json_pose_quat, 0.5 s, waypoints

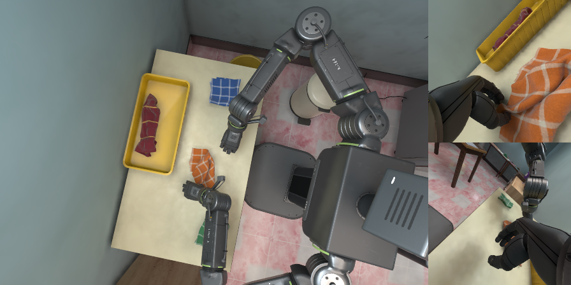R 391 -90 93, 0 0 -100, 2 100 0, 27, tips 13 19 105, 17 59 105, 3 59 105, -10 59 102, -23 62 92. L 491 113 14, 0 0 -100, -100 -1 0, 26, tips 13 -20 104, 18 -59 105, 3 -59 105, -10 -59 102, -23 -61 92. Base. Camera 443 -5 995, 2 -7 -100, -96 -27 0
{"right": {"position": [0.391, -0.090, 0.093], "rotation": [0.000, -0.011, -1.000, 0.002], "gripper": 0.027, "thumb": [0.013, 0.019, 0.105], "index": [0.017, 0.059, 0.105], "middle": [0.003, 0.059, 0.105], "ring": [-0.010, 0.059, 0.102], "little": [-0.023, 0.062, 0.092]}, "left": {"position": [0.491, 0.113, 0.014], "rotation": [0.001, 0.710, -0.704, -0.003], "gripper": 0.026, "thumb": [0.013, -0.020, 0.104], "index": [0.018, -0.059, 0.105], "middle": [0.003, -0.059, 0.105], "ring": [-0.010, -0.059, 0.102], "little": [-0.023, -0.061, 0.092]}, "base": [0.000, 0.000, 0.000]}

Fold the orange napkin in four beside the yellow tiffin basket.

{"left": {"position": [0.496, 0.112, 0.014], "gripper": 0.017, "thumb": [0.013, -0.024, 0.104], "index": [0.018, -0.054, 0.105], "middle": [0.003, -0.054, 0.105], "ring": [-0.010, -0.054, 0.102], "little": [-0.023, -0.056, 0.092]}}
